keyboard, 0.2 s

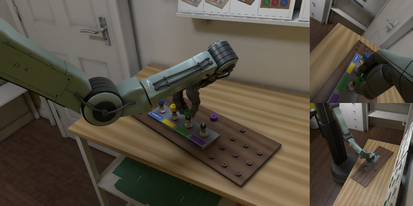R 46 573 765, 0 100 0, -65 0 76, 18, tips 19 37 148, 31 74 150, 8 74 150, -14 51 68. Base. Camera 1473, -7 57 82, 99 12 0

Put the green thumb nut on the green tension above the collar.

> f5 x15
